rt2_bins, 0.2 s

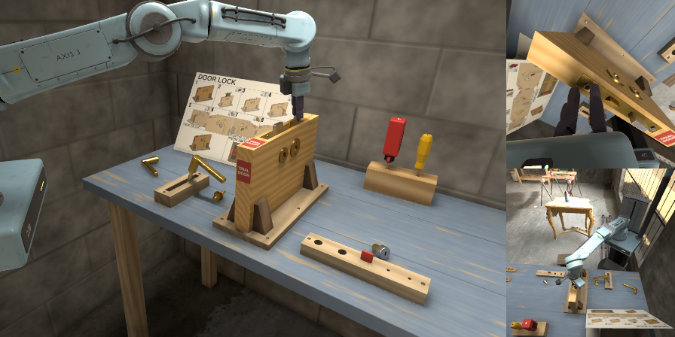R 802 67 249, 16 2 -99, -11 -99 -4, 16. Base. Camera 353 -684 486, 36 83 -42, 92 -38 5

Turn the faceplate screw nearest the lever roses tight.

0 127 128 132 119 128 180 197 128 128 128
